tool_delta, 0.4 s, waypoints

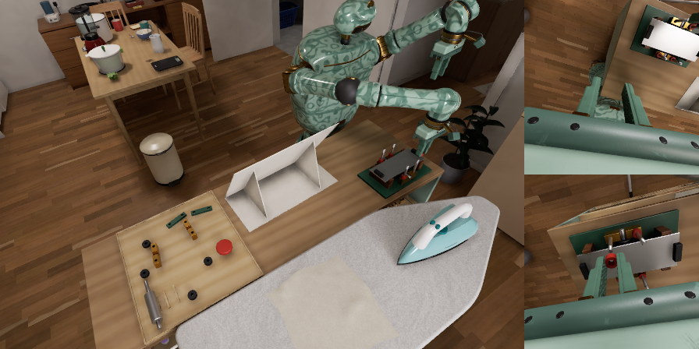R 532 740 796, -1 100 1, -86 0 -51, 16. L 609 557 1012, -1 100 0, -82 -1 -58, 32. Base. Camera 889, -5 72 69, 100 6 0

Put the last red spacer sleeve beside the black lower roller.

R500500511500501500484 L500500500 B500500500
